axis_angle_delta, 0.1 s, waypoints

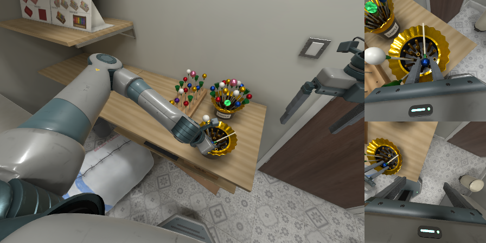R 504 -282 326, 0 0 -100, 0 -100 0, 128. L 501 -14 100, 44 -38 -81, -73 -67 -8, 30. Base. Camera 131 21 644, 64 19 -75, 28 -96 0

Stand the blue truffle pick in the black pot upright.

right position: 0.0 0.0 0.0; rotation: -0.74 -0.60 0.31 0.1
left position: -0.2 0.2 2.2; rotation: 0.06 0.42 -0.90 0.3; gripper: 2.9
